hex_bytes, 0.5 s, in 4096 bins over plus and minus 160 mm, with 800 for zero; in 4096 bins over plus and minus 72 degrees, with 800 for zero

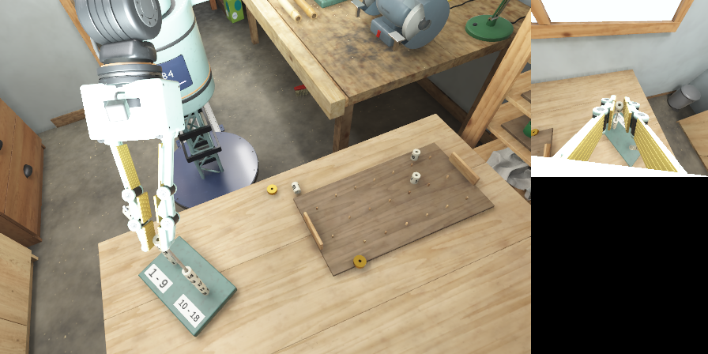R -235 472 235, -1 74 -67, -100 0 1, 18. Camera 805, -10 81 58, 99 12 0

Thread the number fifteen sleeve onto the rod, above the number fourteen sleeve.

5F67FEA4F800800800FFF
